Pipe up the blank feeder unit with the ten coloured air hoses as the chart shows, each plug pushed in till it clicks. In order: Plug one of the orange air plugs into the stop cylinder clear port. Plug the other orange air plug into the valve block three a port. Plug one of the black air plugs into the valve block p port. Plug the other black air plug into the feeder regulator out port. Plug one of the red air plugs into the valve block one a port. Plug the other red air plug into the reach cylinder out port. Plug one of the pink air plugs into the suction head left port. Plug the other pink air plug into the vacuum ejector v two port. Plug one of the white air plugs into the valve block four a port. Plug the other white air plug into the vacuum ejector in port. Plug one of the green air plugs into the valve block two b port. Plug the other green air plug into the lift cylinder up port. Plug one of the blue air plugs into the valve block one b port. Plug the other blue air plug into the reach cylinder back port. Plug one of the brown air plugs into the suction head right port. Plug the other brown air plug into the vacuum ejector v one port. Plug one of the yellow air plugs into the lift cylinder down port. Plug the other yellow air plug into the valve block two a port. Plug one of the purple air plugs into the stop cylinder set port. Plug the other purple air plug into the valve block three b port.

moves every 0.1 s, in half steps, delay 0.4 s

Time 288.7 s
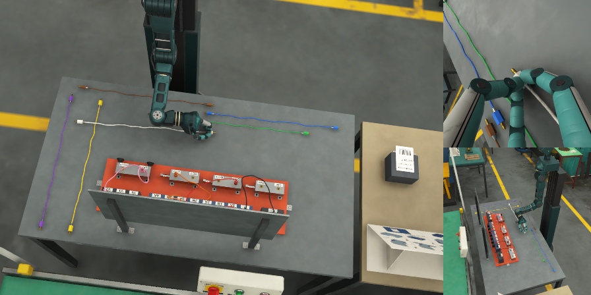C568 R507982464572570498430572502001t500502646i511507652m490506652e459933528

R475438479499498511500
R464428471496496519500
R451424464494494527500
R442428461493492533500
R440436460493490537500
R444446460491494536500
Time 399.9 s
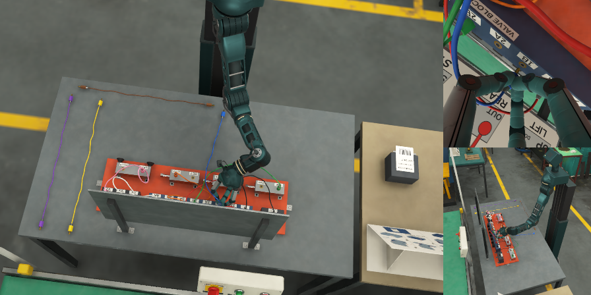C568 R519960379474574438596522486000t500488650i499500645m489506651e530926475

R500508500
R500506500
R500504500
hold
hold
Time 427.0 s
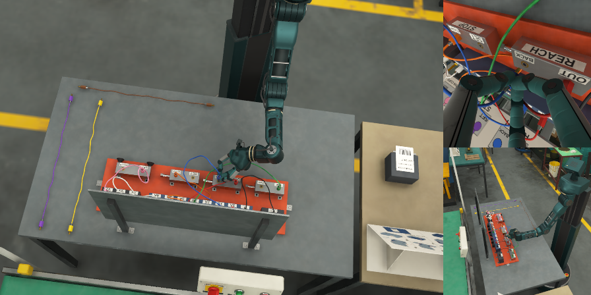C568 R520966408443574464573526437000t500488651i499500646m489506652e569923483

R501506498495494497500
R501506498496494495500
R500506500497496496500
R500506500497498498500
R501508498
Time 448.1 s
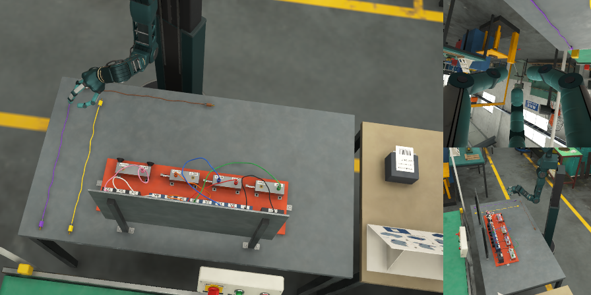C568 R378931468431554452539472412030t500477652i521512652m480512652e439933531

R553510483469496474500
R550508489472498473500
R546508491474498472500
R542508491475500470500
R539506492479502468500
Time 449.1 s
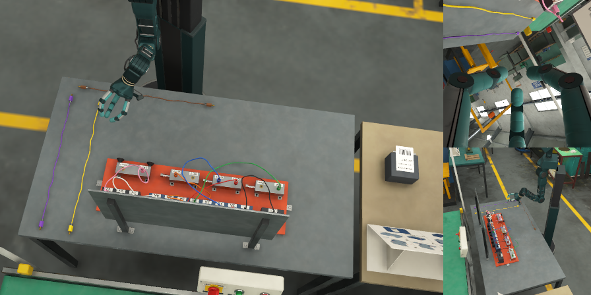C568 R409935456453543423514417446030t500477652i521512652m480512652e442933545

R531504497488506464500
R529506498490506465500
R528506499491504463500
R528506499491504463500
R528506499494506462500
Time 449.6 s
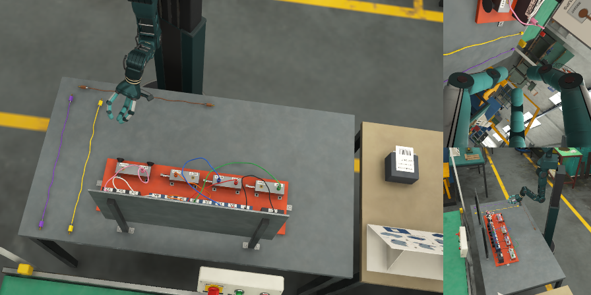C568 R417937455463546420485412456030t500477652i521512652m480512652e443933546

R528506499495506463500
R527506501498506462500
R527506501499506461500
R527506501501508462500
R527508501504508463500
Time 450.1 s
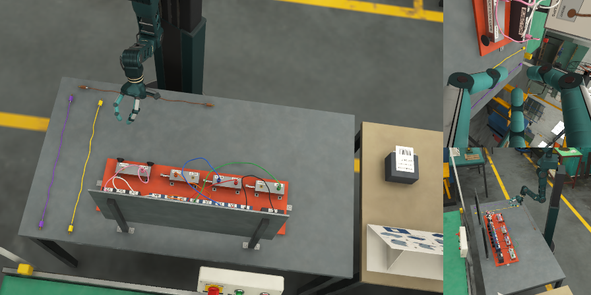C568 R426938455476551418450421465030t500477652i521512652m480512652e444932548

R526508503507506463500
R528506504509504464500
R528508504510506465500
R529508505511506463500
R528508507513506464500
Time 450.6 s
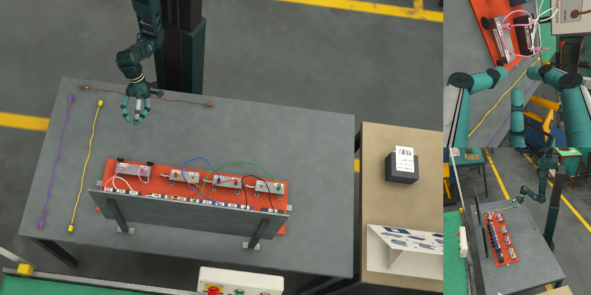C568 R434940455490559420424444468030t500477652i521512652m480512652e445933547

R530508508515506465500
R532510509517506466500
R531512510517504466500
R531512510518502467500
R532512513522502469500
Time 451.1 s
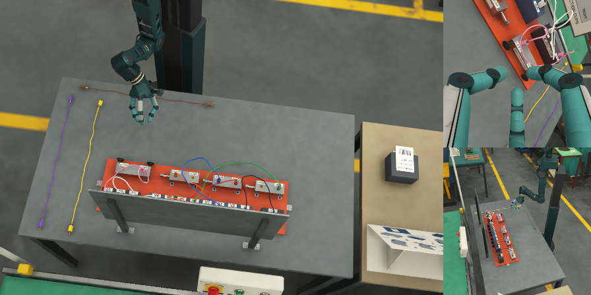C568 R442943457507569428408476468030t500477652i521512652m480512652e445933545

R532514516524502470500
R536516518525500471500
R537518520526500473500
R537518525528498474500
R536520529528496474500
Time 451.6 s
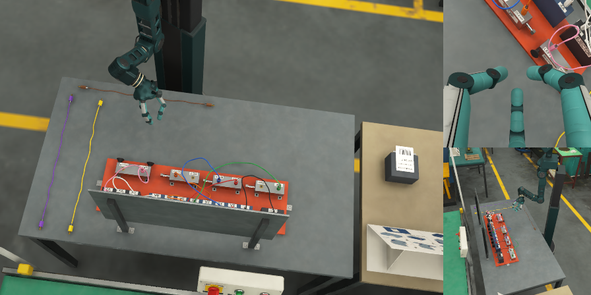C568 R451946461527576441405510470030t500477652i521512652m480512652e444933543

R537522532530496475500
R539526540531496476500
R541528546531494476500
R543532551531492478500
R544534557531492478500
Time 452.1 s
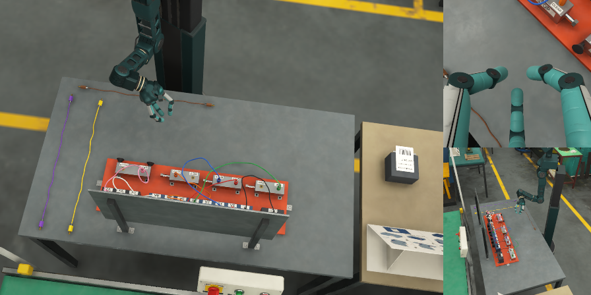C568 R461951467545580460411537474030t500477652i521512652m480512652e444933543

R546536562529490477500
R546538565529490477500
R549542564529488477500
R551546560526486478500
R549548552518490480500
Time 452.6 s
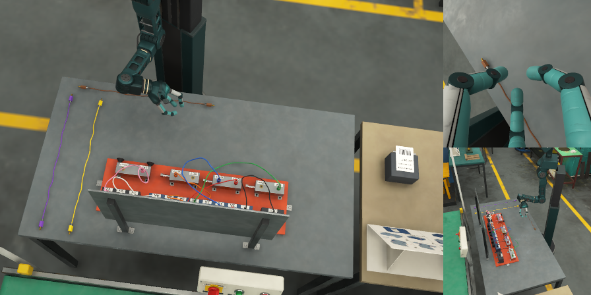C568 R474960483565575489424563484030t500477652i521512652m480512652e446932549

R546550544510498485500
R538546530
R526536515501500498500
R513520505
hold
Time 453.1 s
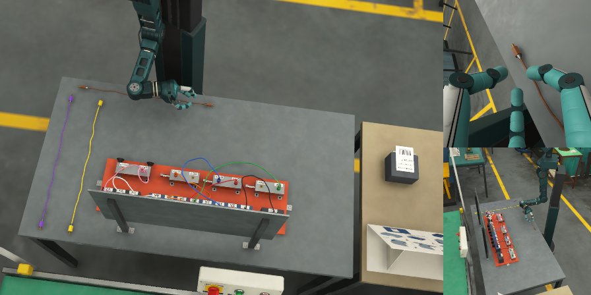C568 R488972499578562509438578493030t500477652i521512652m480512652e445931555

hold
hold
R511490483497498501500
R524482465494496499500
R537472445488492498500
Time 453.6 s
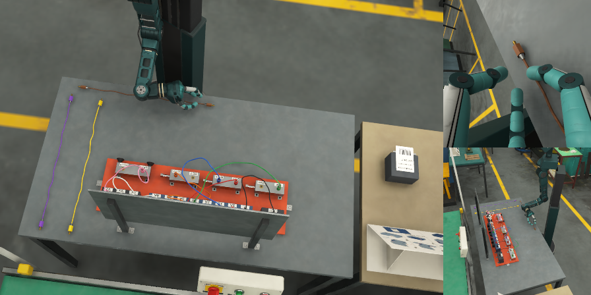C568 R491977501578562509439579493030t500477652i521512652m480512652e444931555

R547466432482488499500
R555460421478484499500
R559458418478484499500
R558458420478484499500
R552460426480486498500
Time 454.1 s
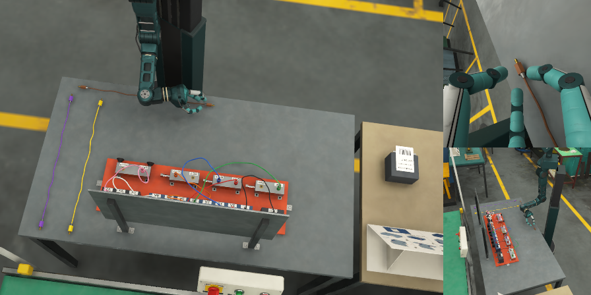C568 R499972491578562508440578483030t500477652i521512652m480512652e442933546

R543468439485492498500
R532476454491496500500
R518486476
hold
hold
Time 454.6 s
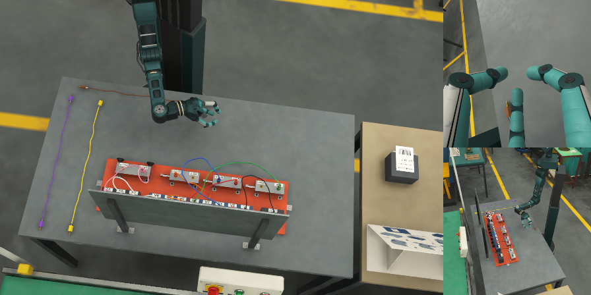C568 R513962471577563507444573461030t500477652i521512652m480512652e445932524

hold
hold
R500498500
R500490500e501488498
R500474500e501472498
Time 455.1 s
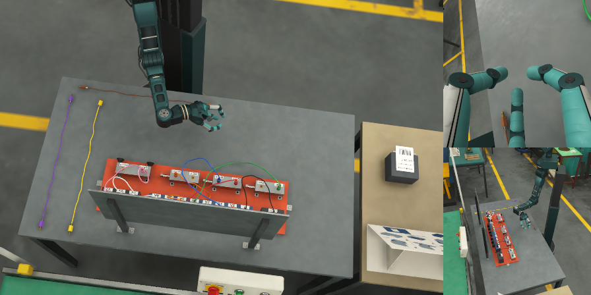C568 R516960468577563507444573460030t500477652i521512652m480512652e446931520

R500458500e501460498
R500452500e501458498
R500454500e501458498
R500466500e501460498
R500484500e501476498
hold
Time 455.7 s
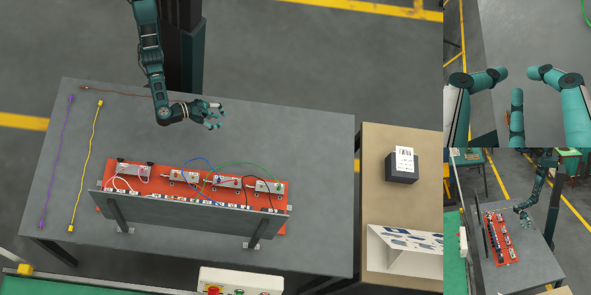C568 R516953467577563507444573460030t500477652i521512652m480512652e446924521

hold
hold
hold
B498500503
B491500513
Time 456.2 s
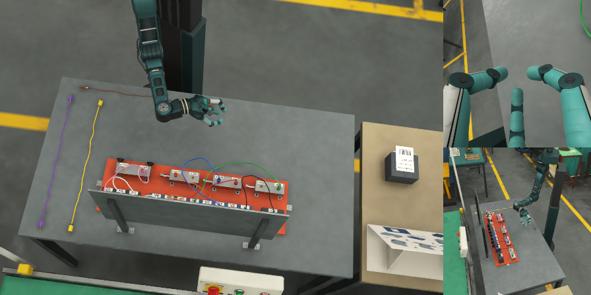C568 R516948467577563507444573460030t500477652i521512652m480512652e446919520

B481500529
B471499545
R507498508 B462498558
R507498508498498499500 B456497566
B453497570
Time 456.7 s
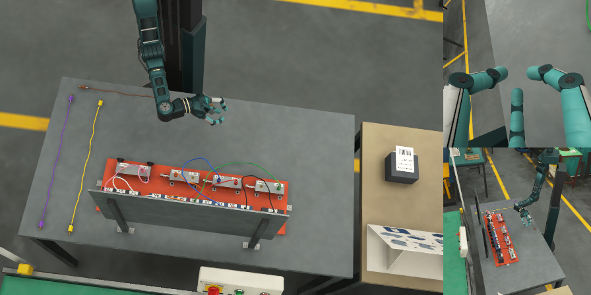C568 R518948470577563509445573459030t500477652i521512652m480512652e447919522

R499498502500500500500 B453497570
B456497567
B461498560
B469498547
R497500496 B478499533
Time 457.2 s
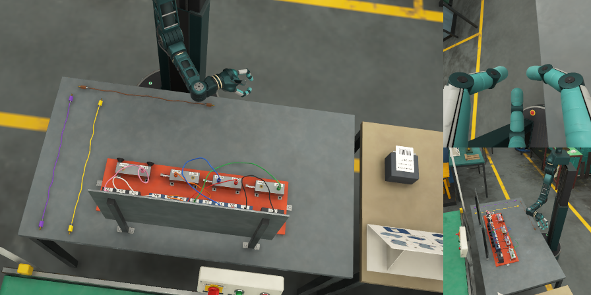C568 R550948513572563529458573445030t500477652i521512652m480512652e468919544

B488499517
R496502491 B496500498
B500500479
B501500460
R498498499 B501500448
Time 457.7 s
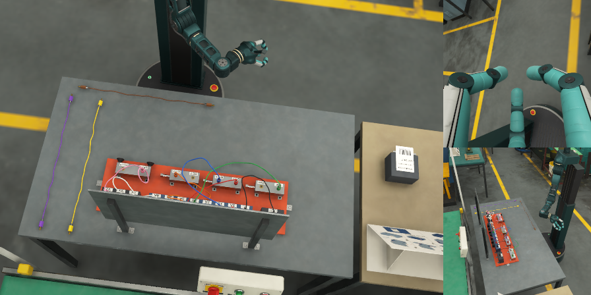C568 R562947542567563539467572439030t500477652i521512652m480512652e476919559

R499498502 B500500445
B500500453
B500500469
B502500486
B510499488
